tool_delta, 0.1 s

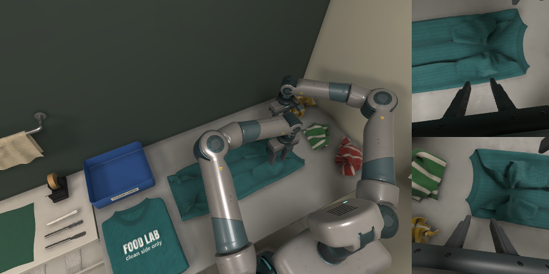R 337 991 833, 0 100 0, -91 0 -42, 50. L 292 982 609, 0 100 0, 91 0 42, 50. Base. Camera 1119, -3 79 61, 100 4 0

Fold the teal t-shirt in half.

R493517499500500500500 L500499500500500500500 B495489500
